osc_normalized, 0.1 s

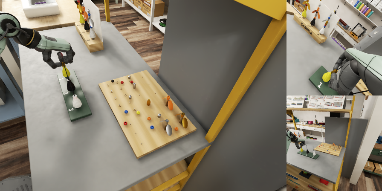R 573 138 85, 6 -1 -100, 100 0 6, 3, tips 22 39 128, 24 70 131, 8 54 76, -13 51 68. Base. Camera 408 -553 570, 48 51 -72, 77 -64 6

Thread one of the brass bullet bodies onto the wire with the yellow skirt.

[0.000, 0.000, 0.000, 0.000, 0.000, 0.000, 0.91, 0.000, -0.009, 0.000, -0.004, 0.014, 0.002, 0.000, 0.000, 0.000, 0.000, 0.000, 0.000, 0.000, 0.000, 0.000]
